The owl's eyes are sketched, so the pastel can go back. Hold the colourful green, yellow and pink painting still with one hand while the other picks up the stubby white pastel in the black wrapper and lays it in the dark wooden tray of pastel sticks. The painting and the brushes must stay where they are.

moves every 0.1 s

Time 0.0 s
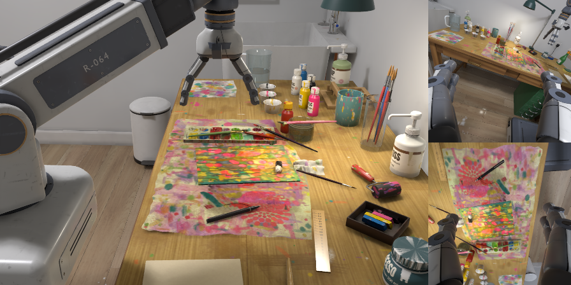C526 R507578468500600500400500504126t500425646i512574647m488574647e489527452 L356579554598520502508473404126t500575645i512426647m488426647e302565529

R500499499t500501500i500499500m500499500 L500499499t500499500i500501500m500501500
R500499499500507500500t500509500i500491500m500491500 L505501500499500501500t500491500i500509500m500509500
R500499499500519500500t500512500i500488500m500488500 L513503501497500503500t500488500i500512500m500512500
R500499499500533500500t500511500i500489500m500489500 L523507502495501506500t500489500i500511500m500511500
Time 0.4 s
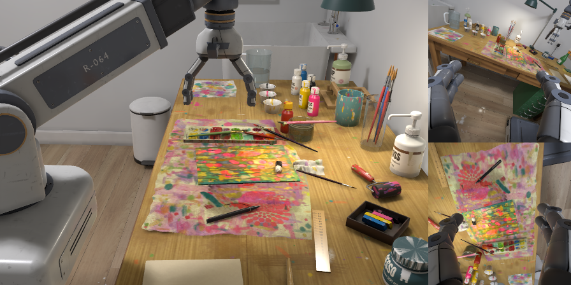C526 R507578468500600500402500520112t500435646i512564647m488564647e489527452 L359580555597523502509471405113t500566646i512436647m488436647e304565529

R500499499500545500500t500508499i500490499m500490499 L531510503493501507500t500491500i500511500m500511500
R499499500500554500500t500507500i500489500m500489500 L538513503492501509500t500493500i500511500m500511500
R499499500500558500500t500506500i500489500m500489500 L543515503492501510500t500494500i500511500m500511500
R500499499500559500500t500506500i500488500m500488500 L547516501492501512500t500494500i500511500m500511500
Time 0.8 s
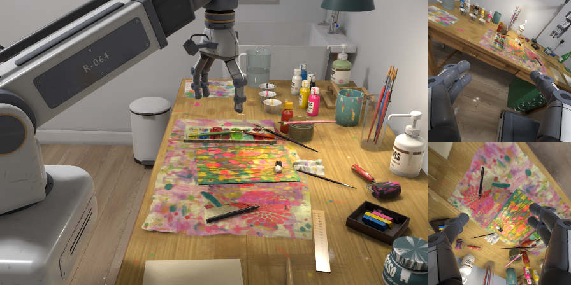C526 R507578468500600500433500574094t500442646i512553647m488553647e489527453 L372586556594533497511463408094t500558646i512447647m488447647e318564533

R500499499500559500500t500507500i500489500m500489500 L550517500492500512500t500494500i500511500m500511500
R500499499500560500500t500508500i500489500m500489500 L551517498492500513500t500493500i500511500m500511500
R499499499500560500500t500508500i500488500m500488500 L551517497493500513500t500492500i500512500m500512500
R500499499500560500500t500509500i500495500m500495500 L551517496494499513500t500491500i500512500m500512500
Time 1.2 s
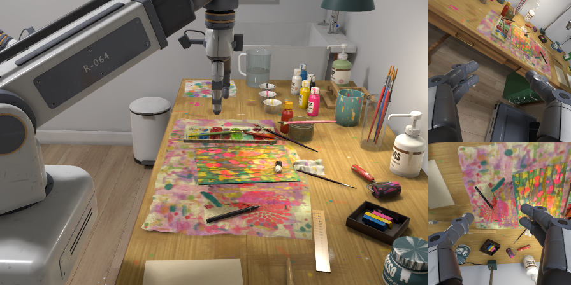C526 R507578468500600500519500598069t500452646i512538647m488538647e489527453 L395594556586550492518455413071t500549646i512461647m488461647e338563535

R500498499500559500500t500509500i500495500m500495500 L551516494495498513500t500491500i500512500m500512500
R500498499500559500500t500509500i500496500m500496500 L551516492496498513500t500491500i500512500m500512500
R499499499500559499500t500510500 L551515491497498513500t500491500i500507500m500507500
R499499499500560499500t500504499i500495499m500495499 L551515490498498512500t500489500i500506500m500506500
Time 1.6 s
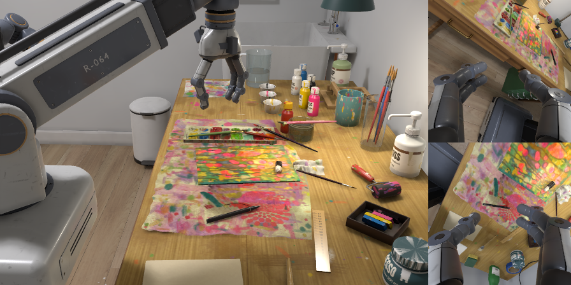C526 R507578468500600500578500562056t500461646i512535647m488535647e489527453 L413601554577563490527453416050t500539646i512473647m488473647e361562535

R499499500500560500500t500514497i500488497m500488497 L551514488499498512500t500488500i500504500m500504500
R499498499501559500500t500504499i500497499m500497499 L551514486501498512500t500488500
R500499499501557500500t500500501i500503501m500503501 L551513485502497511500t500492498i500508498m500508498
R499499499500552500500 L550511484502497510500t500496500i500501500m500501500
